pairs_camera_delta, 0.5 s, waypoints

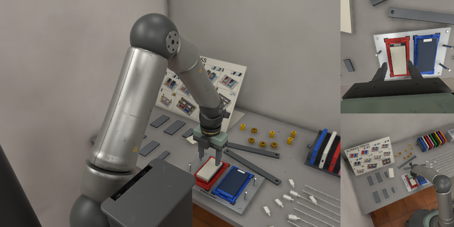R 141 160 982, 5 84 55, 78 31 -54, 56. Camera 757, -5 -84 -55

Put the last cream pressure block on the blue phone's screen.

position x=-23 y=-88 z=+179 rotation rx=+1.0 ry=+13.9 rz=+9.0 grip=+8
